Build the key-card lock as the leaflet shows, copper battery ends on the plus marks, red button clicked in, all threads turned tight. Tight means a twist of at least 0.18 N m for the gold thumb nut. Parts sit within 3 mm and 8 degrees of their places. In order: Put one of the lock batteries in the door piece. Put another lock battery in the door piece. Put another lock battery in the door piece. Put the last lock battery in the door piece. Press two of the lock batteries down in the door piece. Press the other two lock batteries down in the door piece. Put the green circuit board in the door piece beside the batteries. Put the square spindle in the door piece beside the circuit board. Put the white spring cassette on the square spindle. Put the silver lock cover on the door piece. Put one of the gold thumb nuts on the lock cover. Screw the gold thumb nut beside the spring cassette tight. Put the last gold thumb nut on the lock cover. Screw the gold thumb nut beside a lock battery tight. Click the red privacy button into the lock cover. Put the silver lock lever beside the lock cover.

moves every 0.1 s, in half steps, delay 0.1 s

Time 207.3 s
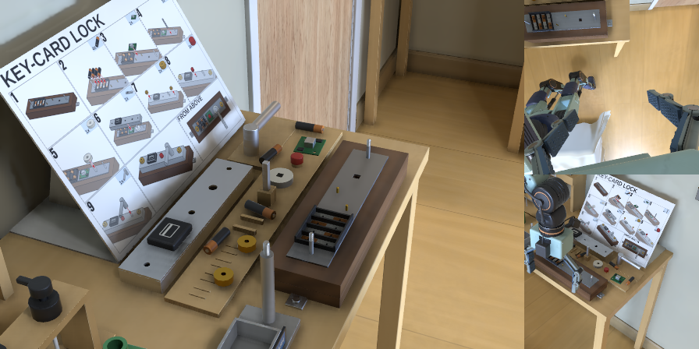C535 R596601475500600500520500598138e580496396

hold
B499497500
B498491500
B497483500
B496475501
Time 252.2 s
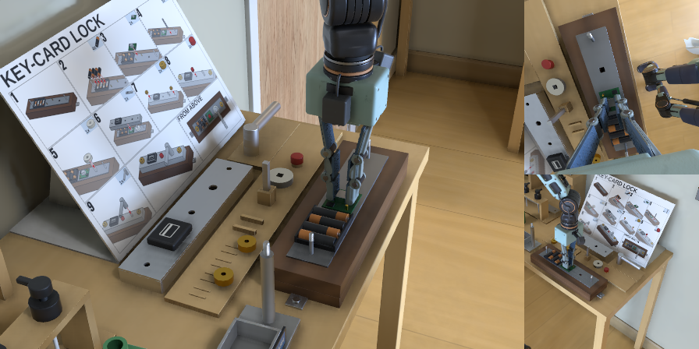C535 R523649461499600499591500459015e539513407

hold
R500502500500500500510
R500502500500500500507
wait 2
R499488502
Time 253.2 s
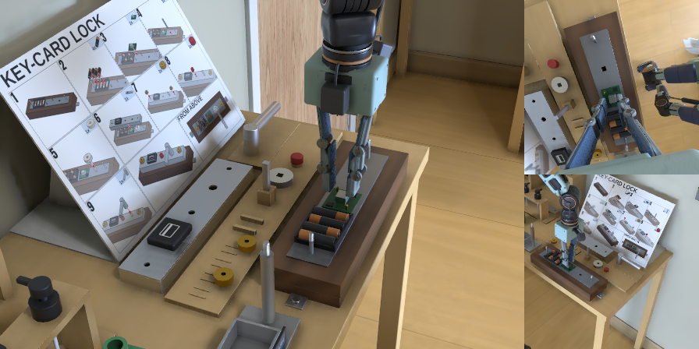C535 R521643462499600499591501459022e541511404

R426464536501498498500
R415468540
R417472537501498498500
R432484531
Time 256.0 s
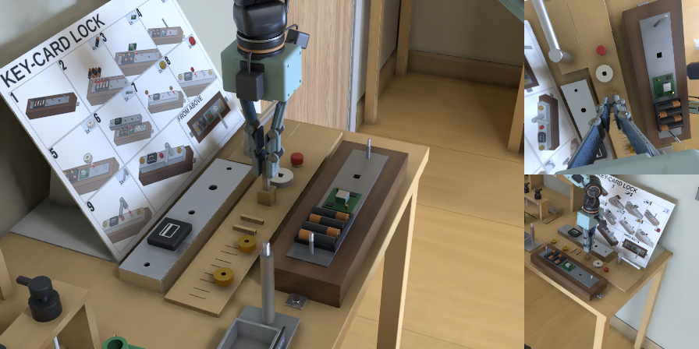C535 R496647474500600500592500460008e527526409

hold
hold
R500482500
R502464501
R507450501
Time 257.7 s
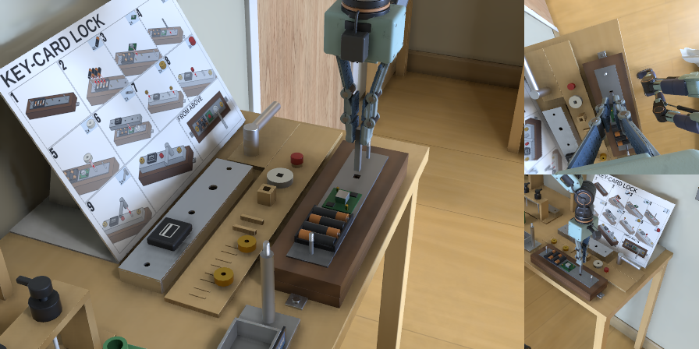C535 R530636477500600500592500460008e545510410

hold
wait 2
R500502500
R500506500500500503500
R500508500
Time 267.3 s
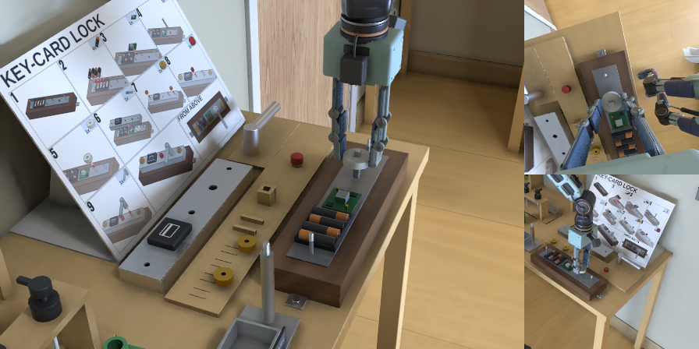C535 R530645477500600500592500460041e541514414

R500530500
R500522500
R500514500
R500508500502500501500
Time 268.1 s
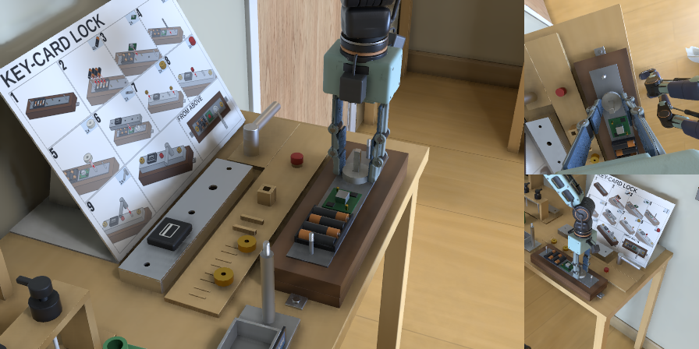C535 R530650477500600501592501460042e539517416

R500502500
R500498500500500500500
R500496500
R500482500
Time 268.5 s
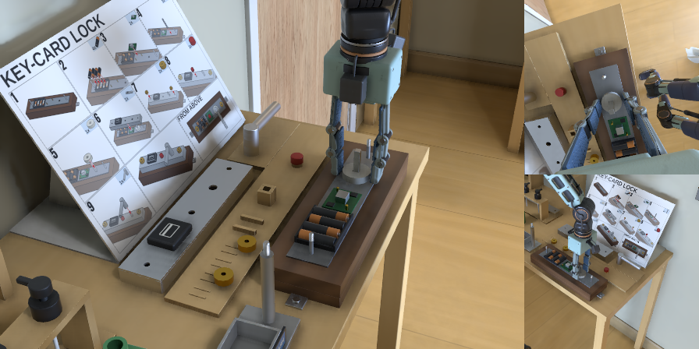C535 R530650477500600501592501461048e539517416

R500464500
R500444500
R497436498500500500532
R481448495
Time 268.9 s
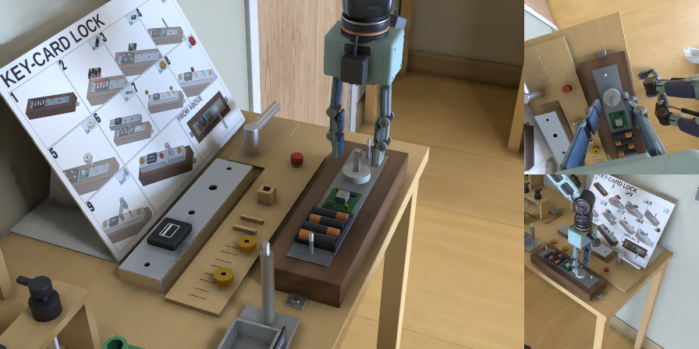C535 R529639477499600501592501461048e543511411

R462470490
R438490484
R421504478
R403514474
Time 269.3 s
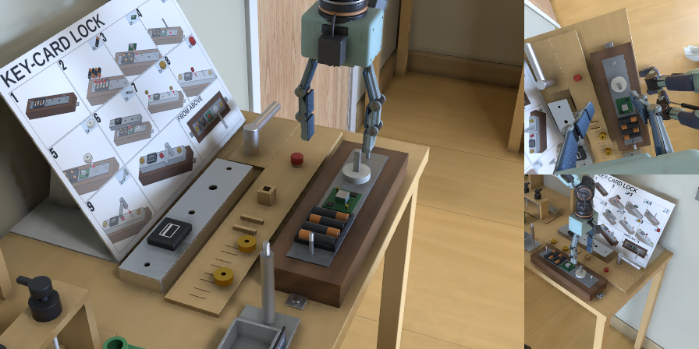C535 R517635473500600501592501461080e540512407

R391516473
R388518470
R387518469500500500500
R387516469
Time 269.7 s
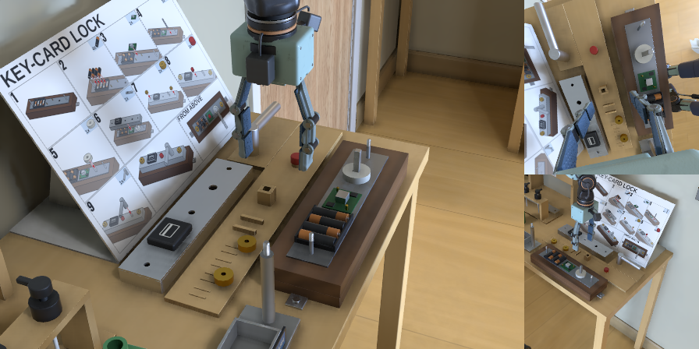C535 R493639467500600500592500461080e529521403

R391516470
R404514473
R422514479e466542491
R444522487
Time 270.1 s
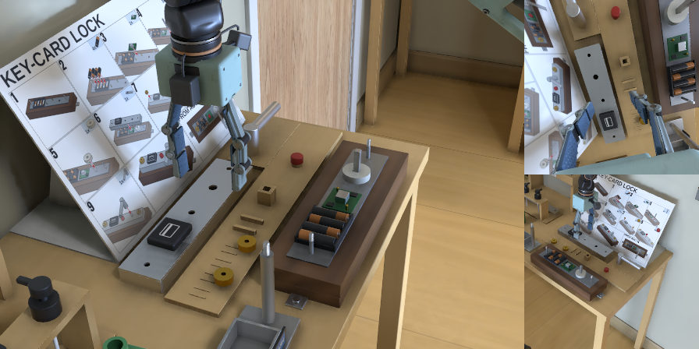C535 R472642461501600500592499461080e520531401

R466532491
R484528498
R497520500
R502510501
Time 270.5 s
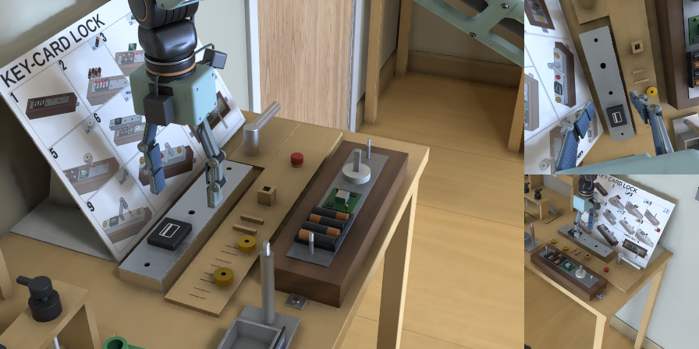C535 R467648460500600500592500461080e517536401

hold
R500500500
hold
R500502500
R500514500
R500526500
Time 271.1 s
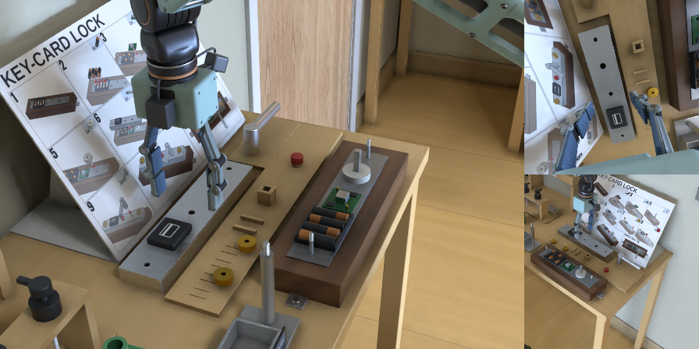C535 R467649460500600500592500461080e517536401

R500528500
R500526500
R499522502
R499522502
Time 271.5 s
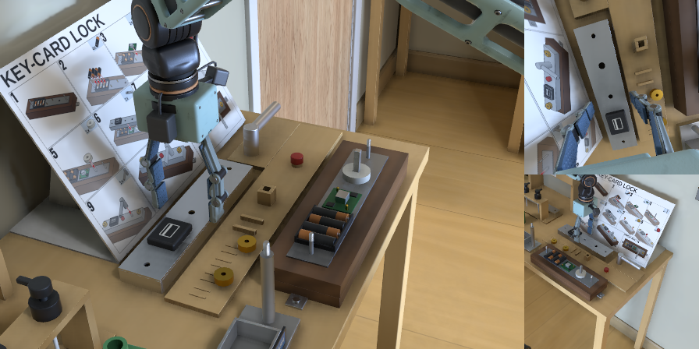C535 R467655460500600500592500461080e515539402

R500518500
R500516500
hold
R500502500499500502500
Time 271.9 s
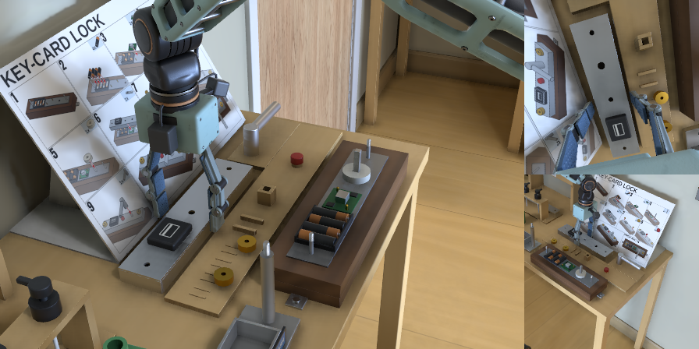C535 R467659460500600500592500461080e515541403

R500498500499500502477
R500500500
hold
hold
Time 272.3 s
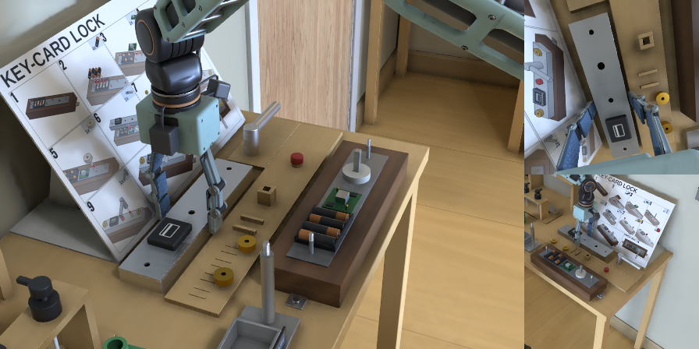C535 R467659460499600500592500461065e515541403

hold
hold
hold
hold
R500482500
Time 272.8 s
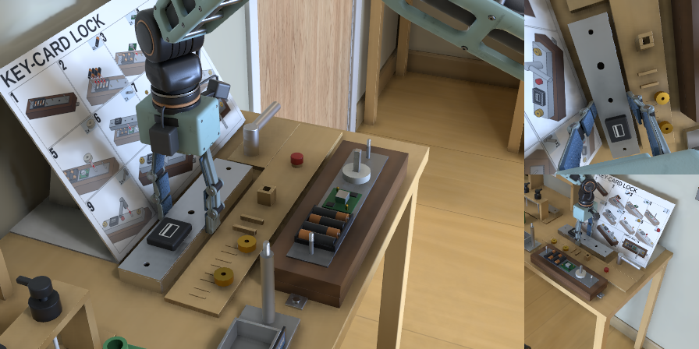C535 R467659460499600500592500461065e515541403

R503462500
R513444500
R528442500
R553450501
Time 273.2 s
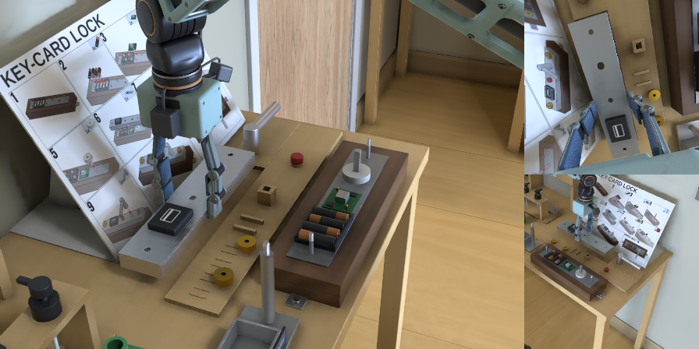C535 R470649460499600500592501461065e519534401

R577462500
R597464497
R609460497
R616456498e555438485
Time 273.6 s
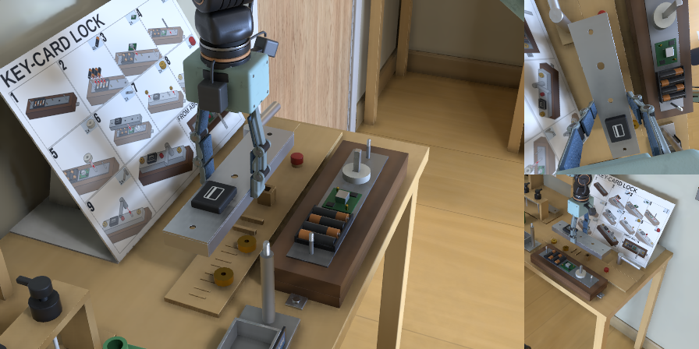C535 R490641459499600500592501461065e529519399

R615458499500502497500e557442486
R607462498
R600464500
R581478498
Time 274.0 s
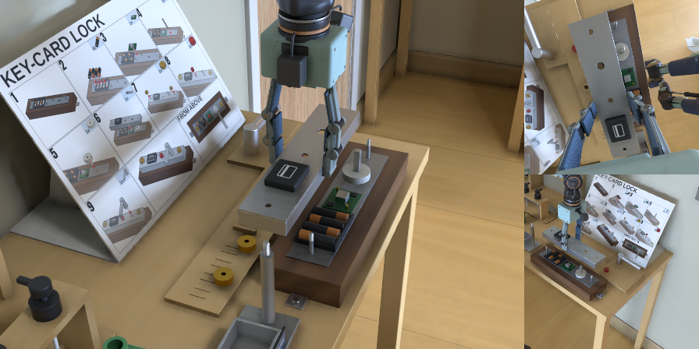C535 R514632459499600500592501460065e543507397

R556496501
R529522502
R512540502
R502538501
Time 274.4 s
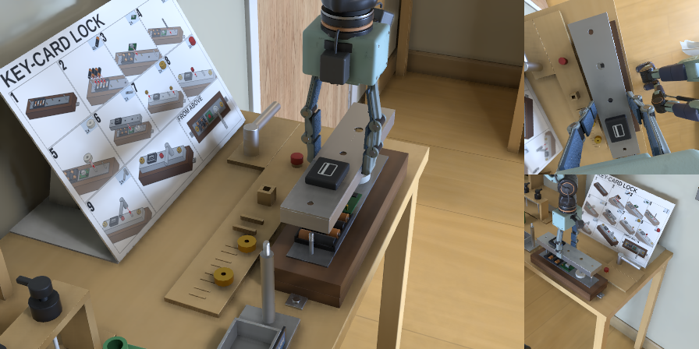C535 R522636459500600500592500460065e545506399

R500524500
R500508500
hold
hold
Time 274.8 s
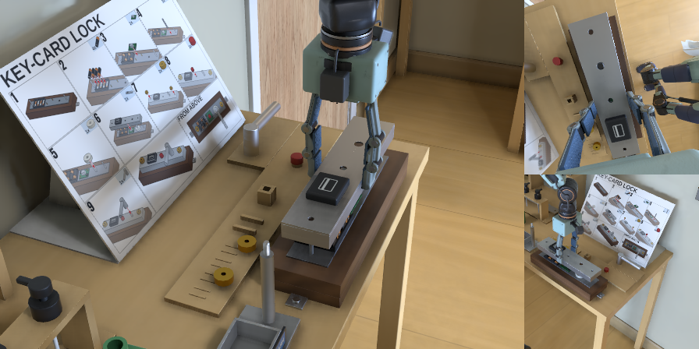C535 R522640459500600500592500460065e543508400

R500502500
R500506500498498499500
R500508500
R499506502
R500506500
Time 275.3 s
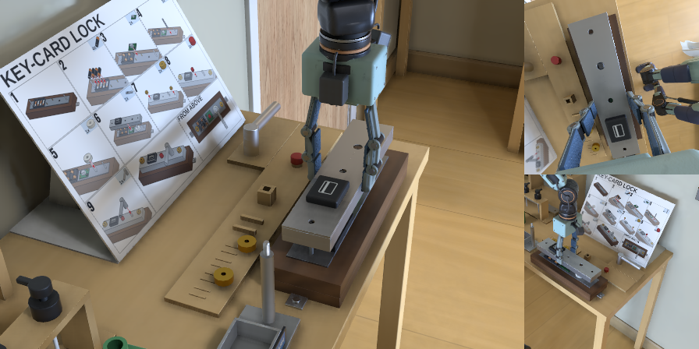C535 R522641459501600499592499461065e542509401

R500504500
R500502500
hold
hold
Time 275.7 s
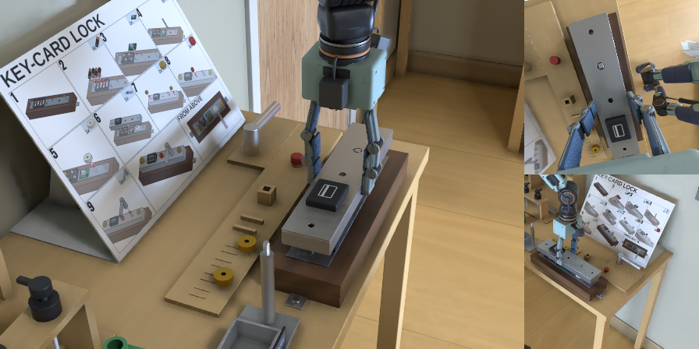C535 R522643459500600500592499461065e541509402

hold
R501514498
R501528498
R500530500
R500520500
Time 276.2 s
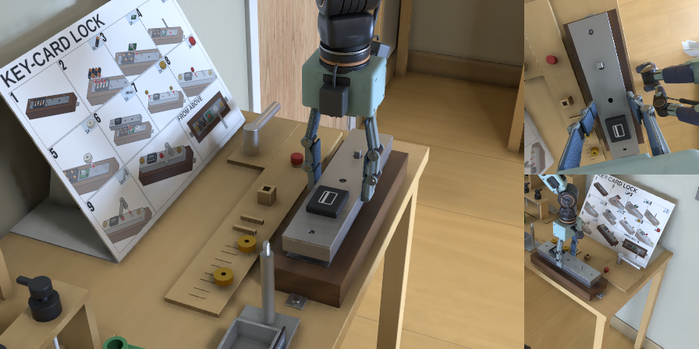C535 R522647459501600500592499461065e539512404

R501510498
hold
hold
R500502500501500498510
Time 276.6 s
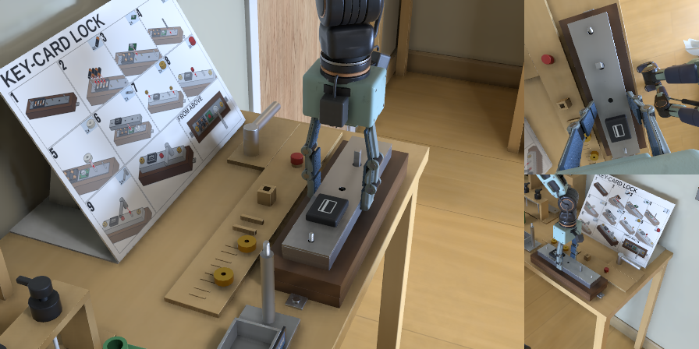C535 R522649459500600499592500461065e539512405

R500502500501500498509
R500502500
hold
R500490500
